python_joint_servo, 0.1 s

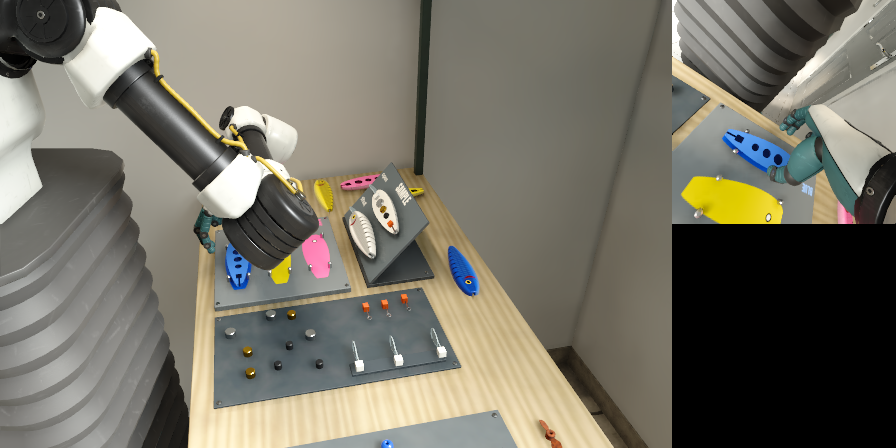R joints -19 42 124 76 -91 -78, 230 -258 58, -1 -1 -100, -23 97 -1, 60, tips 15 9 124, 23 84 125, 6 84 125, -10 41 65, -22 39 60. Torso joints 430. Base. Camera -630 -548 646, 84 8 -53, 7 -100 -4
arm.servo_j([-0.326, 0.738, 2.161, 1.327, -1.586, -1.368])
arm.gripper.move(0.060)
arm.move_thumb(0.015, 0.009, 0.124)
arm.move_index(0.023, 0.084, 0.125)
arm.move_middle(0.006, 0.084, 0.125)
arm.move_ring(-0.010, 0.041, 0.065)
arm.move_little(-0.022, 0.039, 0.060)
torso.move(0.430)
base.move(0.000, 0.000, 0.000)

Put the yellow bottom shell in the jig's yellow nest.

arm.servo_j([-0.323, 0.735, 2.159, 1.326, -1.589, -1.369])
arm.gripper.move(0.061)
arm.move_thumb(0.015, 0.009, 0.125)
arm.move_ring(-0.010, 0.040, 0.066)
arm.move_little(-0.021, 0.039, 0.060)
base.move(0.002, 0.001, 0.000)
